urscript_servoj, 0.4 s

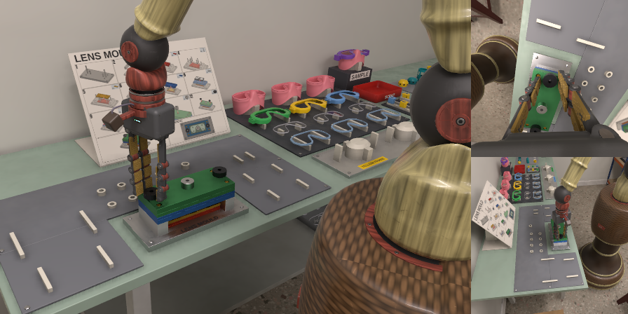R joints 7 13 38 97 0 32 97, 535 -56 102, 0 0 -100, 97 -24 0, 39. Torso joints 239. Base. Camera 108 604 573, 32 -83 -46, -93 -38 4
servoj([0.1150, 0.2249, 0.6690, 1.6901, 0.0069, 0.5560, 1.6876])
rq_move(180)
set_torso([0.239])
set_base([0.000, 0.000, 0.0000])

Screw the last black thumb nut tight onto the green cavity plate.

servoj([0.1123, 0.2262, 0.6682, 1.6871, -0.0018, 0.5595, 0.8584])
